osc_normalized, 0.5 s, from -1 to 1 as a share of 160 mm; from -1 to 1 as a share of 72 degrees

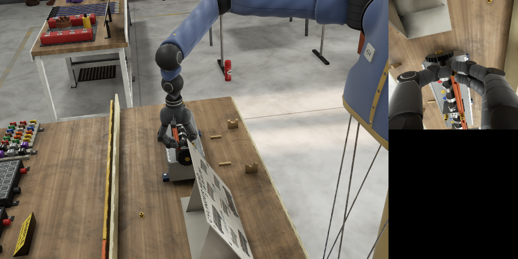R 753 -260 177, 0 -1 -100, 96 -27 1, 1, tips 0 -14 159, 15 5 157, -15 14 161. Base. Camera 873 1090 1081, -12 -84 -52, -98 17 -5

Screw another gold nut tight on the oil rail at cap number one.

[-0.037, -0.002, -0.006, -0.002, 0.004, 0.611, 0.88, 0.000, -0.069, 0.021, 0.000, 0.028, -0.001, 0.000, 0.074, 0.023, 0.000, 0.000, 0.000]
